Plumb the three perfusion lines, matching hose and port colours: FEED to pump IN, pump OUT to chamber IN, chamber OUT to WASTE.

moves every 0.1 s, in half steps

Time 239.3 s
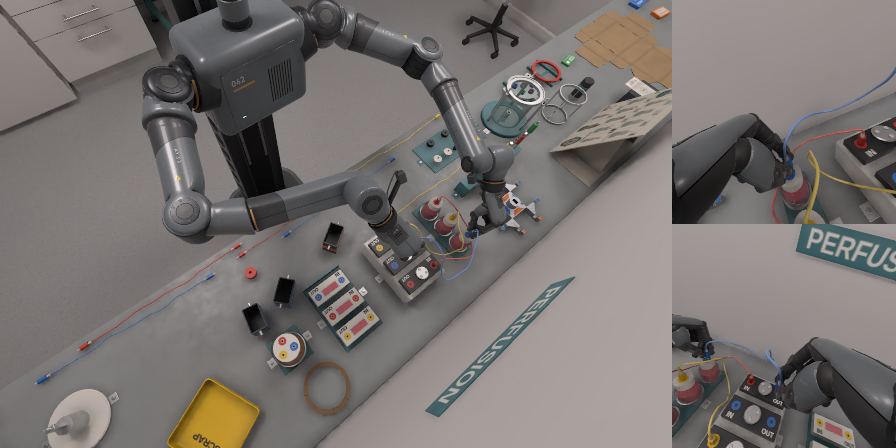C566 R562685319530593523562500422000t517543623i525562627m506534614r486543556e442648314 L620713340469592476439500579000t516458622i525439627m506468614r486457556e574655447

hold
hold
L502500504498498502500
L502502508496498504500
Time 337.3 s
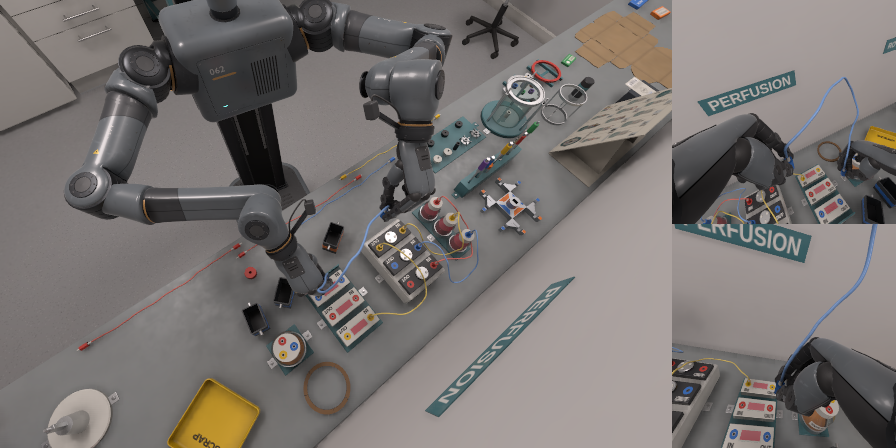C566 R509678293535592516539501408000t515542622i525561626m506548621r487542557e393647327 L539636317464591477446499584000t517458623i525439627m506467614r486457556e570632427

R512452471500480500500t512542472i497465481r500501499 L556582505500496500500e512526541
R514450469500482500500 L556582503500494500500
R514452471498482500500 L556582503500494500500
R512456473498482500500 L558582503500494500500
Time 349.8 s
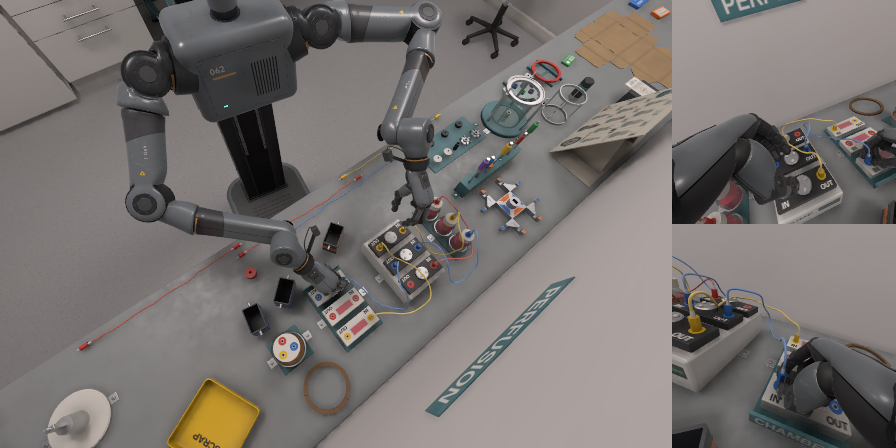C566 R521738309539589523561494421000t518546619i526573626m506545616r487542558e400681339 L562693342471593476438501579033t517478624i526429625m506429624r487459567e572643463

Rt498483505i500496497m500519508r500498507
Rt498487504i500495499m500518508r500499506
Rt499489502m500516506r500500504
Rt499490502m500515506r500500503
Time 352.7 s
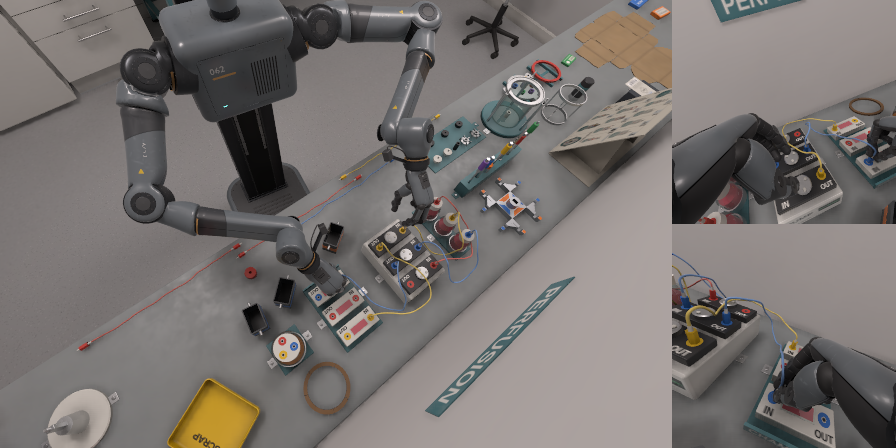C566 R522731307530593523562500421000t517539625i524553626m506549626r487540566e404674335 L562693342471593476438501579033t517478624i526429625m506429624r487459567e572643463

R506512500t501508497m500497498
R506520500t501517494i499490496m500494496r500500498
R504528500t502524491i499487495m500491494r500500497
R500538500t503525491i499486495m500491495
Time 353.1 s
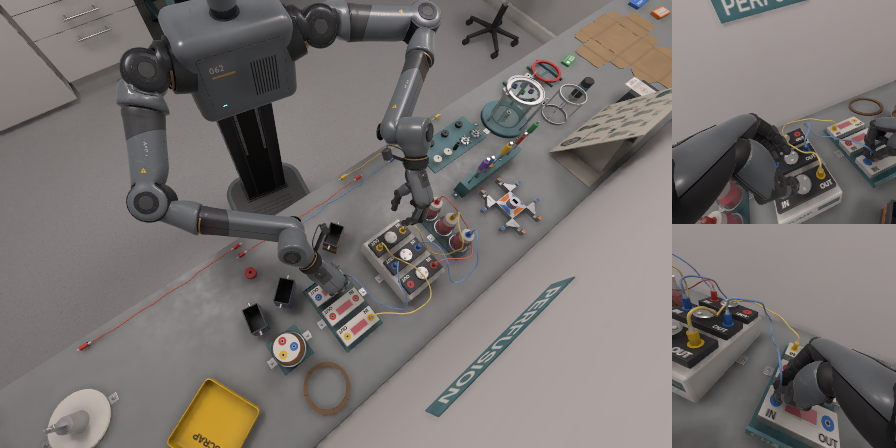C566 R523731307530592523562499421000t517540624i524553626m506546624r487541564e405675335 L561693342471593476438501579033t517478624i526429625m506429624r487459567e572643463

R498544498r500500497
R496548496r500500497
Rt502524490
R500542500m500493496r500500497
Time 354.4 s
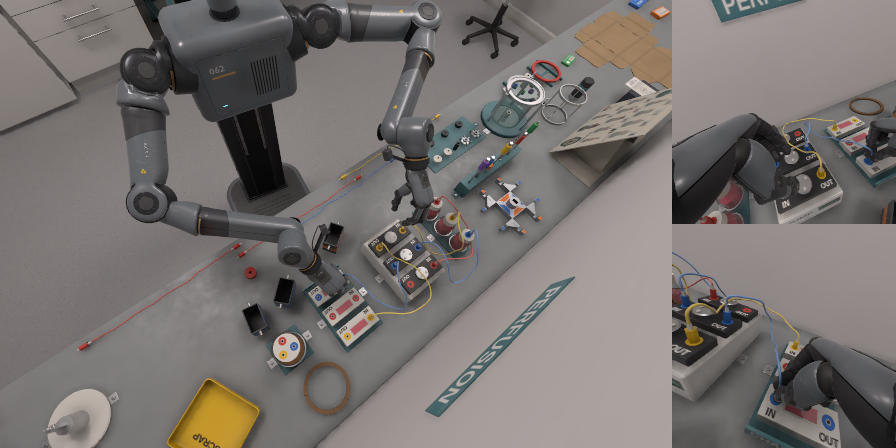C566 R523732307530592523562499421000t517540625i524552625m506545623r486542557e405675335 L562693342471593476438501579033t517478624i526429625m506429624r487459567e572643463

hold
hold
hold
hold
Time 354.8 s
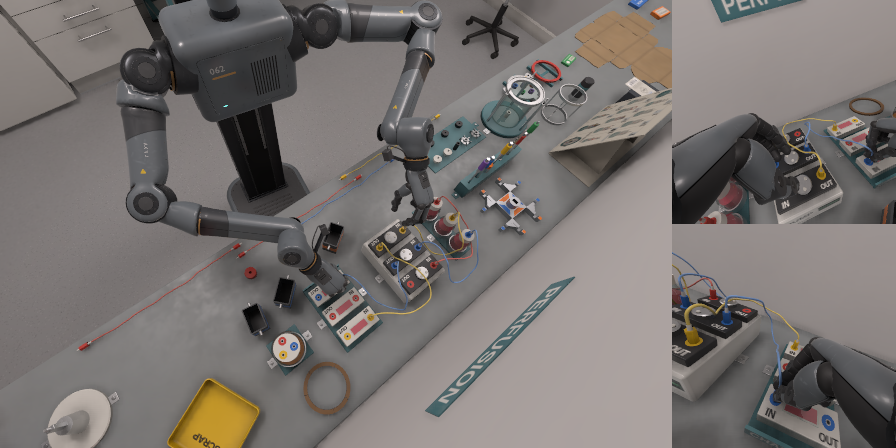C566 R523732307530592523562499421000t517540625i524552625m506545623r486542557e405675335 L562693342471593476438501579033t517478624i526429625m506429624r487459567e572643463

Rt502523491i499487495m500494497
Rt501513495i500494498m500502499r500499503
Rt500498498i501506499m500513501r500498506
Rt500490499i501512499m500519501r500499506
Rt500487500i502516500r500499506
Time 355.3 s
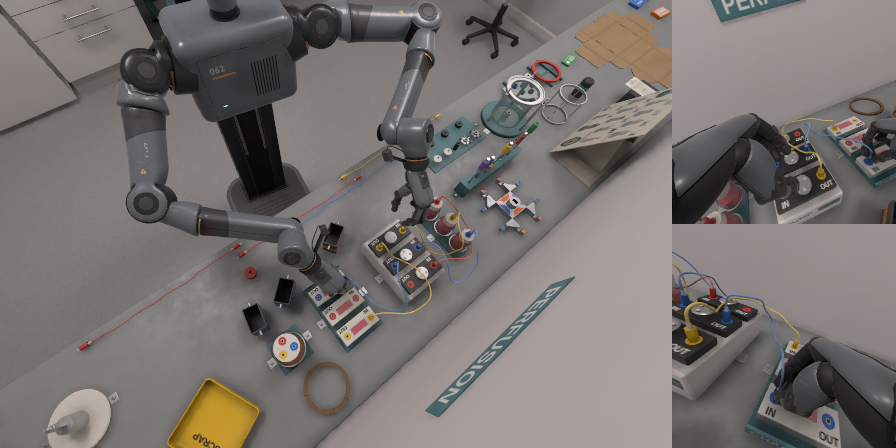C566 R523733307530592523562499421007t517535623i525559625m506559624r487541562e405675335 L562693342471593476438501579033t517478624i526429625m506429624r487459567e572643463

Rt500487500i501513499m500513502r500500505
Rt500495500i500504500m500504501
Ri500499500m500501500r500500502
Rt500502500i500497500
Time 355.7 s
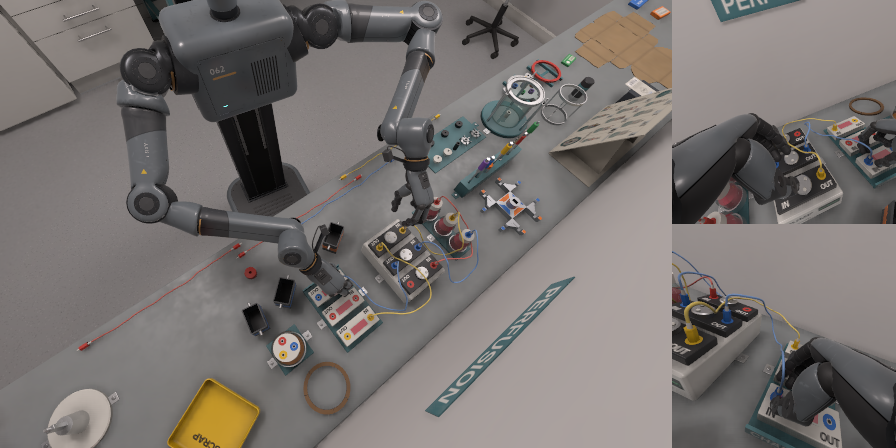C566 R523733307530592523562499421022t517527623i525566625m506566625r487541567e405675335 L562693342471593476438501579033t517478624i526429625m506429624r487459567e572643463

hold
R498500498
R496500496
R492498494
R487496491
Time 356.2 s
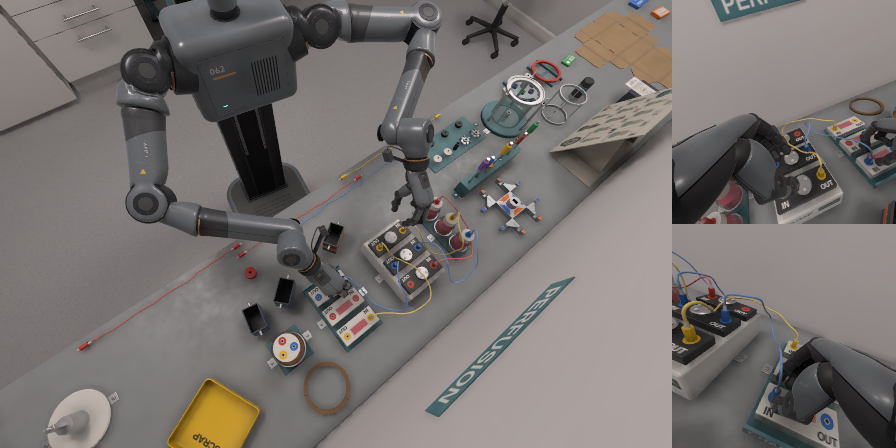C566 R522733306530593523562499421020t517529623i525565624m506565625r487540567e404675335 L562693341471593476438501579033t517478624i526429625m506429624r487459567e572643463

R485496491
R490498493500500502500
R498498498
hold
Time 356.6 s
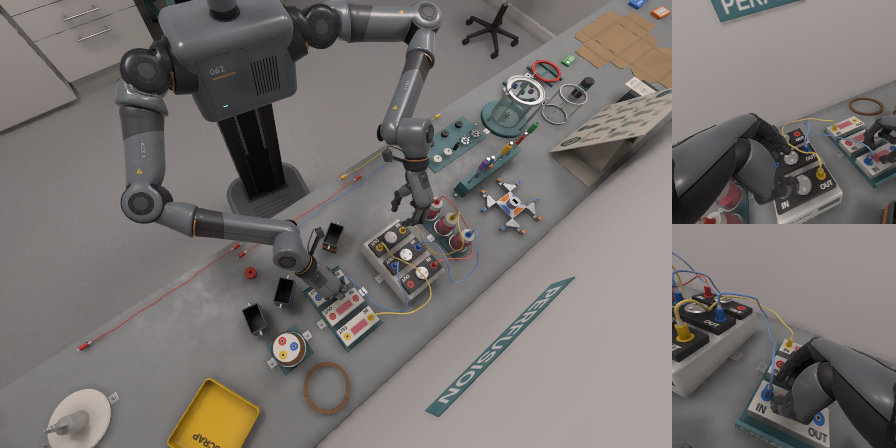C566 R520732305530593523562500421020t517529623i525565624m506565625r487540567e403674335 L562693341471593476438501579033t517478624i526429625m506429624r487459567e572643463

hold
hold
Rt500498500i500502500m500501500 L500488498502504498500
Rt500494500i501506500m500506500 L502472494504508496500
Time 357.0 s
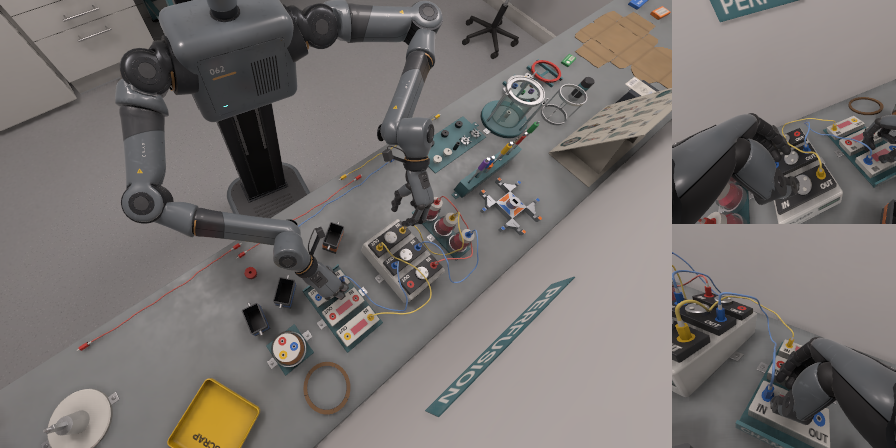C566 R520732305529593523562500421020t517528623i525565624m506566625r487540567e403674335 L562692341471593477439500579033t517478624i526429625m506429624r487459567e572642463

Rt500494500 L505452490504512494500
L507436486507516490500
R496496498 L507434486507518490500
R492492494 L505442488507516490500
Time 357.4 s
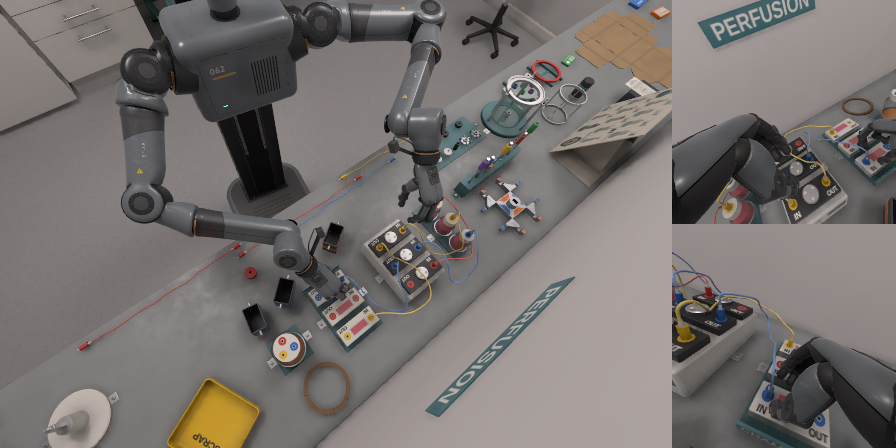C566 R520732305529593523562500421032t517523623i526571624m506571625r487540567e403674335 L563680339475595484449500586033t517478624i526429625m506429624r487459567e573638459

R487480489 L502460492504510494500
R481470487 L500478496502506498500
R473456480
R471442478
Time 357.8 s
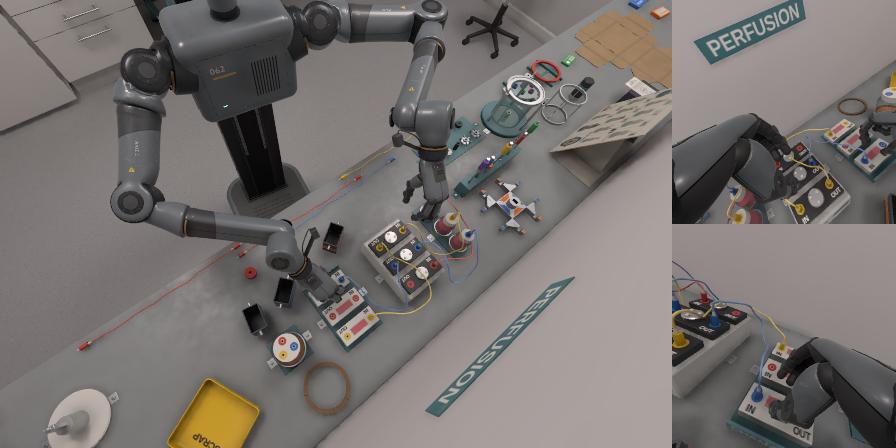C566 R516725301530593523562500421032t517523623i526571624m506571625r487540567e398670333 L563674338477596488453500589033t517478624i526429625m506429624r487459567e573637457

R473428480e471454482
R479418487
R479412491500502500500
R474414492500504502500
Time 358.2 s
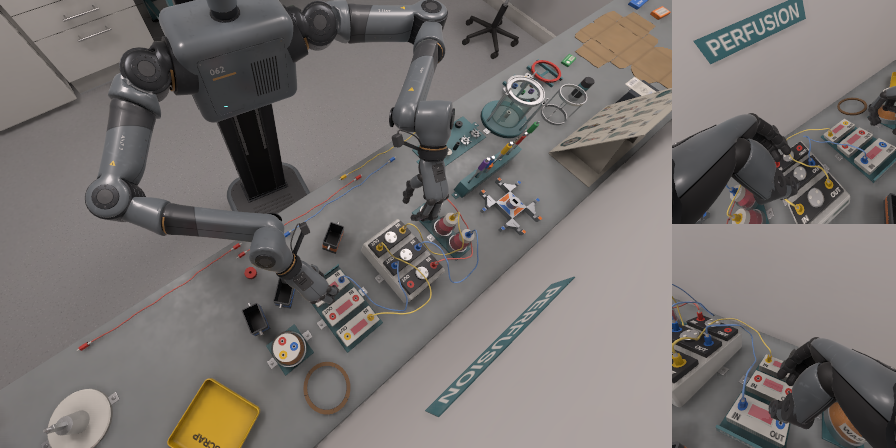C566 R510708298530593522561499421032t517523623i526571624m506571625r487540567e392660330 L563674338476596488453500588033t517478624i526429625m506429624r487459567e573637457

R458422493498506504500
R442428491498506504500
R429436488498508506500e444452505
R421440485496510508500e439450510
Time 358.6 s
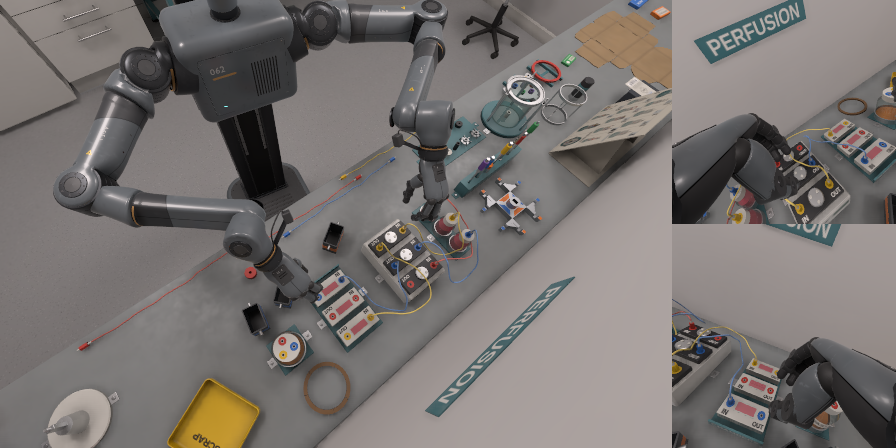C566 R498692296528594519557499418032t517523623i526571624m506571625r487540567e382651330 L563675338476596488453500588033t517478624i526429625m506429624r487459567e573637457

R419442485496512508500e439454516
R421444487498512506500e441456520
R429450488498510506500e449456521 L500500500
R439458488498508506500
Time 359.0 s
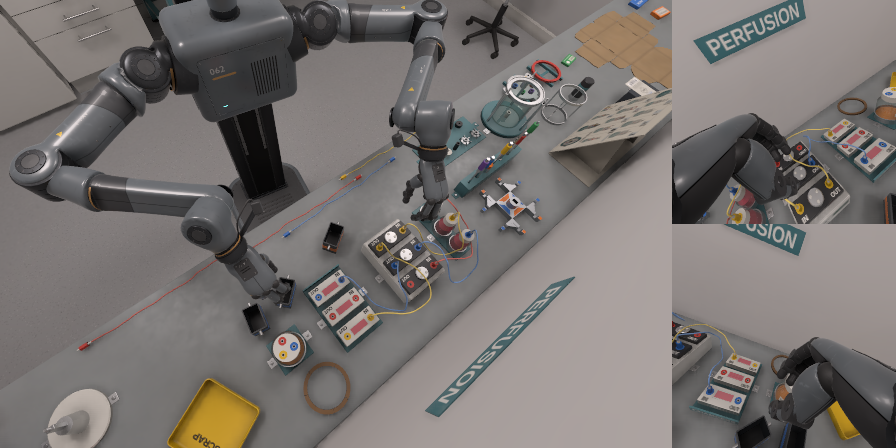C566 R481680292525596513549499413032t517523623i526571624m506571625r487540567e369641334 L563675338476596488453500588033t517478624i526429625m506429624r487459567e573637457

R456468491498506504500
R474482494
R488492497500502502500
hold
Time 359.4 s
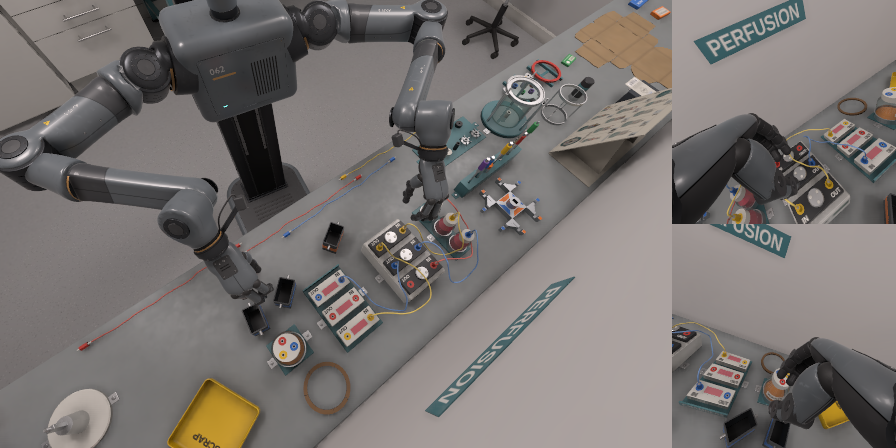C566 R474675291524596511547499412032t517523623i526571624m506571625r487540567e364637337 L563674338476596488453500588033t517478624i526429625m506429624r487459567e573637457

hold
hold
hold
Rt500499501i500502501m500499500
Rt500491501i501510502m500492496
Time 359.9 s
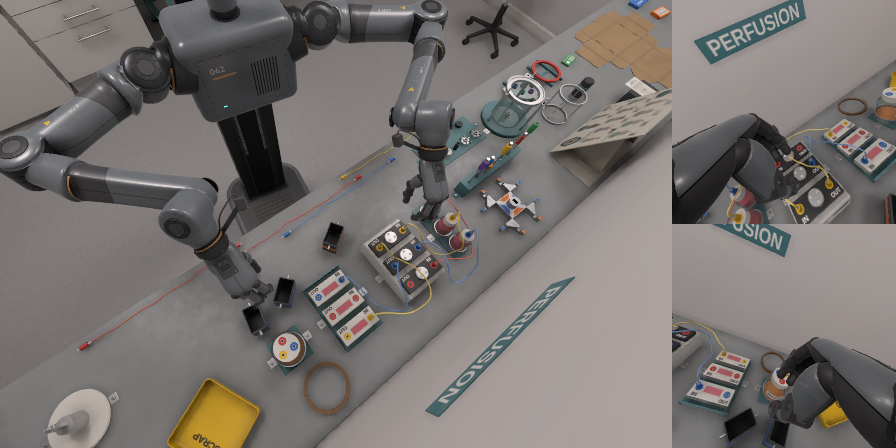C566 R474675291523597512546499411033t517522624i526572625m506571625r487540567e364637337 L563674338476596488453500588033t517478624i526429625m506429624r487459567e573637457

Rt500479501i502522502m500476477
Rt500470499i503529499m500476463
Rt500473497i502524497m500484462
Rm500494476
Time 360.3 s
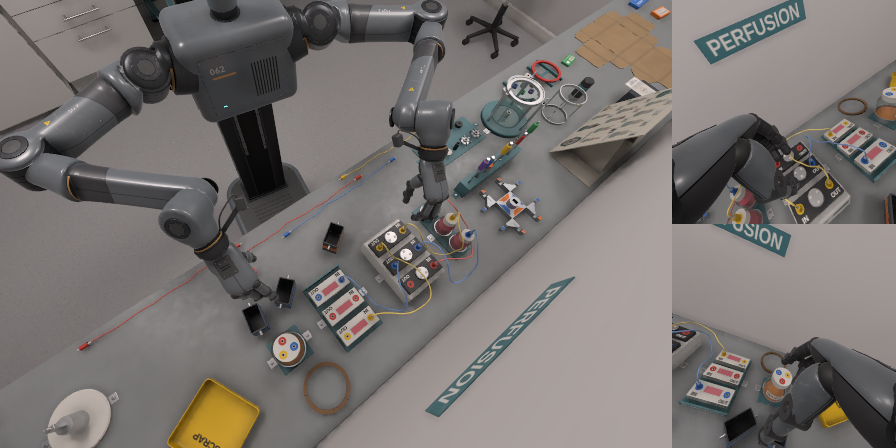C566 R474675291523597512546499411066t517491623i529603625m506545585r487540567e364637337 L563674338476596488453500588033t517478624i526429625m506429624r487459567e573637457

hold
Rm500499494
Rm500500495
hold
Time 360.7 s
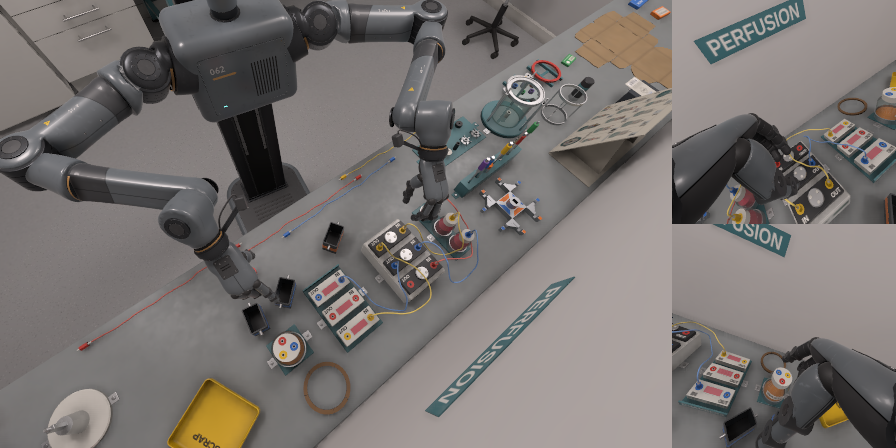C566 R474675291523597512546499411071t517487622i529605624m506544576r487540567e364637337 L563674338476596488453500588033t517478624i526429625m506429624r487459567e573637457

hold
hold
R492502500t500511502i499495502
R482506499500500502500t500516500i499490501
R468514496t500517497i499489501
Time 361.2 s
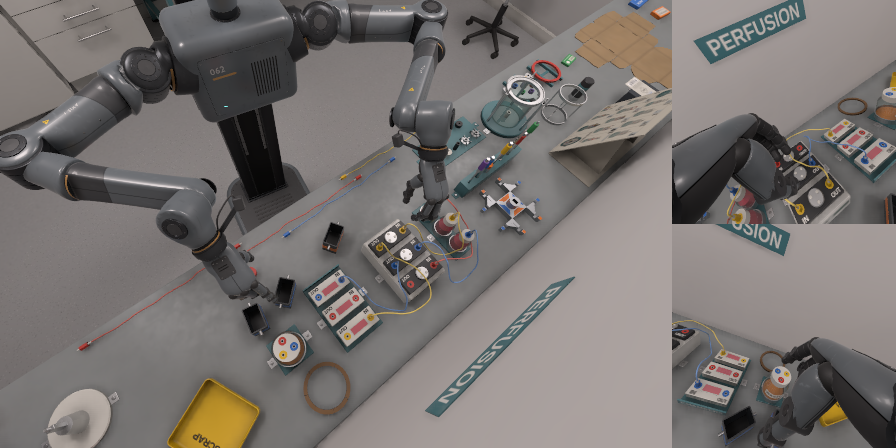C566 R472676291523597511546500411059t517496623i528600625m506544575r487540567e363636338 L563674338476596488453500588033t517478624i526429625m506429624r487459567e573637457

R454520493498502504500t500513491i499489498
R444526491498502506500t500513486i499489493
R439528486498502506500t500511488i499488487
R435530482498502506500t500510493i499488486
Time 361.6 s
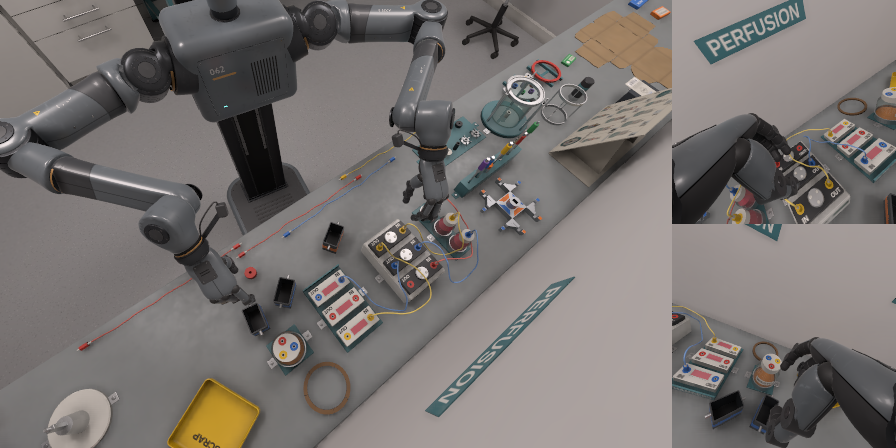C566 R460681289520598510545500411033t517514610i527583618m506544575r487540567e356634343 L563674338476596488453500588033t517478624i526429625m506429624r487459567e573637457

R435530480498502506500t500510497i499490490
R433528480498502506500t500511499i499490496
R433528482498504506500i499490499
R433528484t500501500i499495500
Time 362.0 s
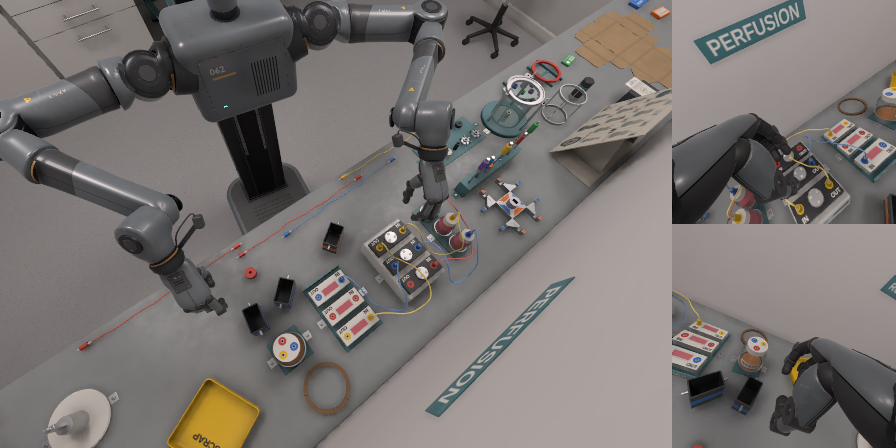C566 R446688284516598507543500410014t517526608i526570609m506544575r487540567e349629350 L563674338476596488453500588033t517478624i526429625m506429624r487459567e573637457

R433528488498502506500t500501500i499495500
R430528490498502506500t500498500i499496500
R432528492498502506500t501500500
R432528494498504506500t500502500
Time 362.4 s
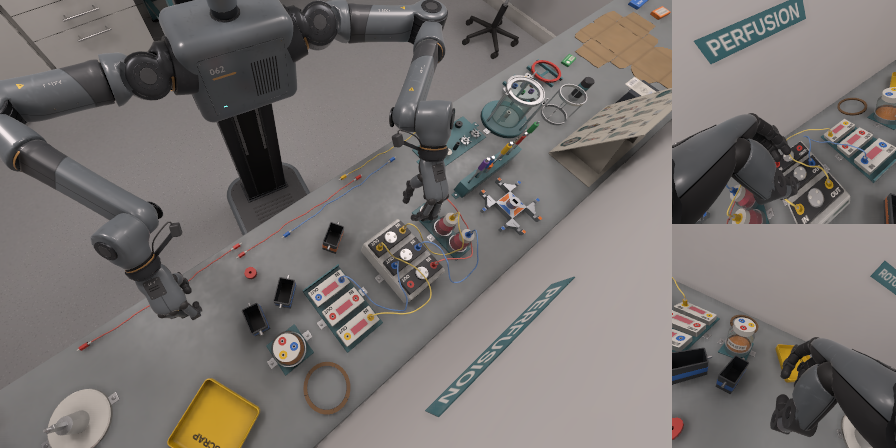C566 R430694282512599506542500409012t517526608i526565609m506544575r487540567e345624357 L563674338476596488453500588033t517478624i526429625m506429624r487459567e573637457

R432528496t501502499i500497499r500500499
R432528498498502504500t500501500i500499500r500499500
R432528500498502506500t500502499i500498499r500500499
R432528504498502506500t500501500i500501500r500500501
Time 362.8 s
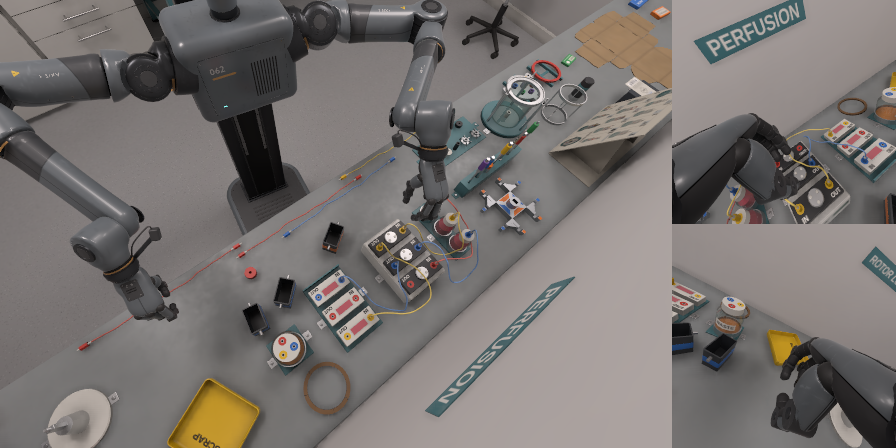C566 R415700281509600504540500408009t518528607i525563608m506544575r487540567e343618363 L563674338476596488453500588033t517478624i526429625m506429624r487459567e573637457

R432528506498502506500
R433528508498502506500
R433528512498504506500i500501501
R433530516500504506500
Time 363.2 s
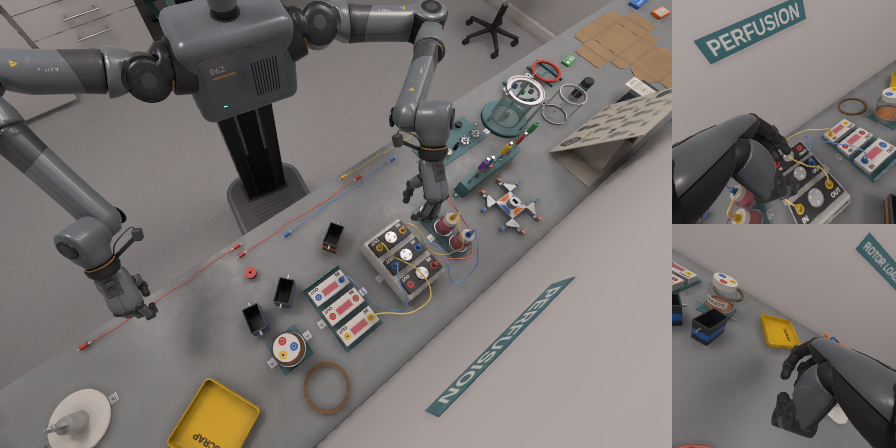C566 R400706283504600502538500408008t518529607i525564609m506544575r487540567e343612368 L563674338476596488453500588033t517478624i526429625m506429624r487459567e573637457

R435532518498502506500r500500499
R443534519498502504500
R453542519498502504500
R467552514
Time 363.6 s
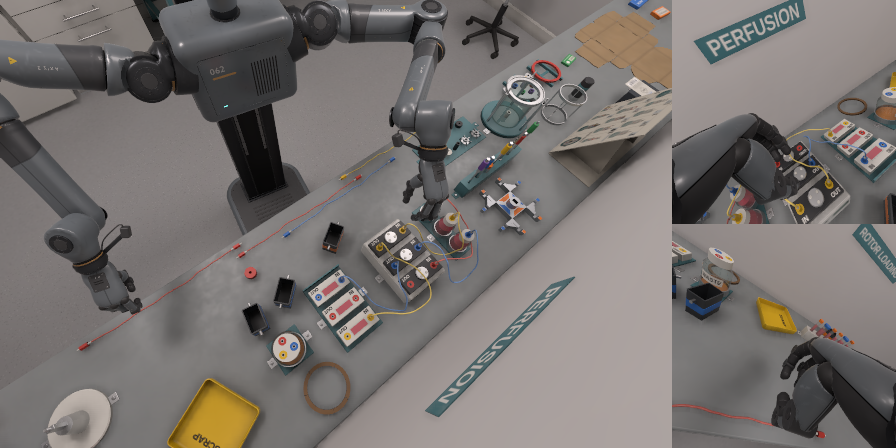C566 R387714287501600500537500407008t518529607i526564609m506544575r487540566e342611371 L563674338476596488453500588033t517478624i526429625m506429624r487459567e573637457

R481560509
R492564504
R500566500
R502558500
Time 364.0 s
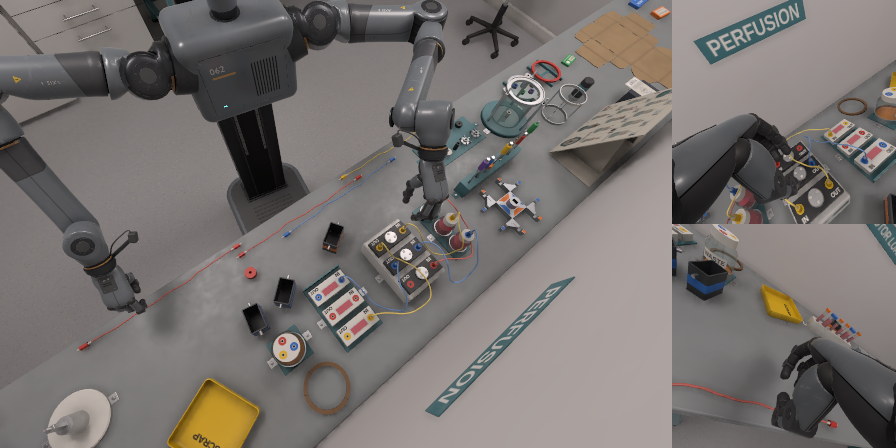C566 R384728289500600500537500407008t518529607i526564609m506544575r487540566e341619366 L563674338476596488453500588033t517478624i526429625m506429624r487459567e573637457

R502546502
R500530502
R500516500
R500506500
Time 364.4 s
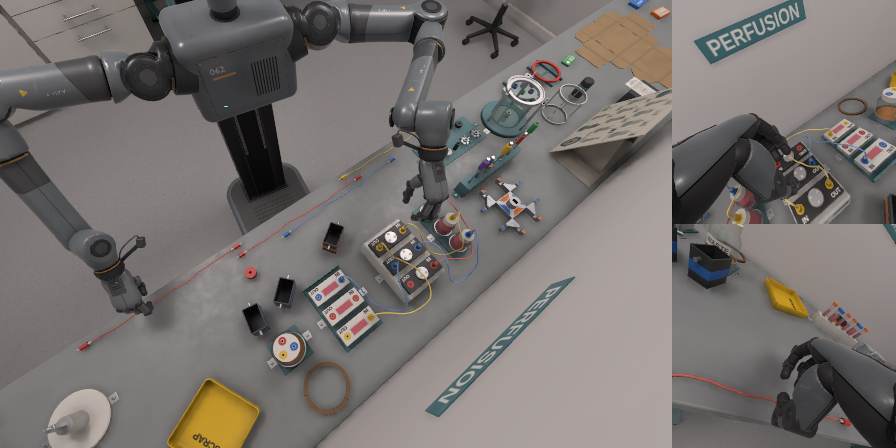C566 R384736289500600500537500407008t518529607i526564609m506544575r487540566e342624363 L563674338476596488453500588033t517478624i526429625m506429624r487459567e573637457

R502502500
hold
hold
hold
hold
